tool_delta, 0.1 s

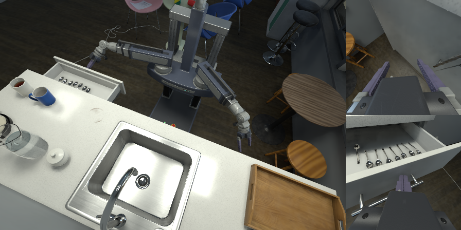R -588 976 940, -61 60 -51, -64 0 77, 0. L 603 1014 350, 31 76 -56, -88 0 -48, 80. Camera 1043, 9 86 49, 100 -10 0

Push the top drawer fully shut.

R529473540506500495505 L500500500
